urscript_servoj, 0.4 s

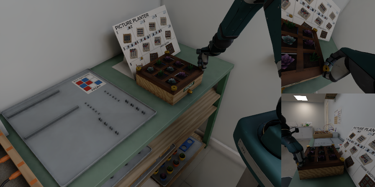R joints 102 45 104 -6 5, -44 -586 104, 5 -1 -100, -27 -96 0, 17, tips 11 31 124, 23 63 125, 6 63 125. Torso joints 701. Base. Camera 502 236 730, -20 -73 -65, -96 27 -1
servoj([1.7769, 0.7889, 1.8159, -0.1083, 0.0874])
rq_move(209)
set_thumb([0.011, 0.031, 0.124])
set_index([0.023, 0.063, 0.125])
set_middle([0.006, 0.063, 0.125])
set_torso([0.701])
set_base([0.000, 0.000, 0.0000])

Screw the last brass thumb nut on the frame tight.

servoj([1.7947, 0.7905, 1.8545, -0.1833, 0.3490])
rq_move(253)
set_thumb([0.021, 0.061, 0.111])
set_index([0.021, 0.050, 0.120])
set_middle([0.005, 0.048, 0.118])
set_base([0.000, 0.000, -0.0002])
